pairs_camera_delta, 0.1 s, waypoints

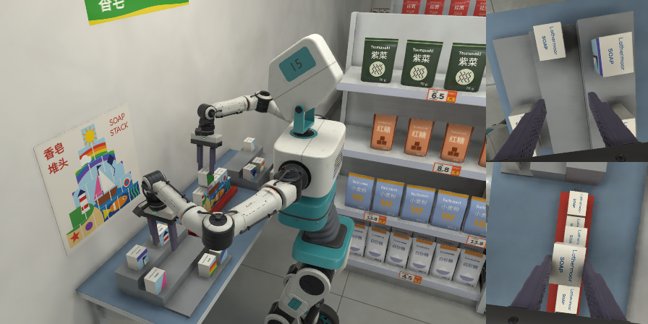R -161 37 1675, -4 94 33, -90 -18 40, 46. L -274 287 1358, 4 87 50, -90 -18 38, 66. Base. Camera 1059, -2 -88 -48

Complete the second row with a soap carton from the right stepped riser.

R: position x=-16 y=+11 z=-21 rotation rx=+0.4 ry=+3.5 rz=+2.5 grip=-6 | L: position x=-9 y=+20 z=-22 rotation rx=+2.6 ry=+0.4 rz=-1.4 | base forward=+0 left=+0 turn_left=+0.0
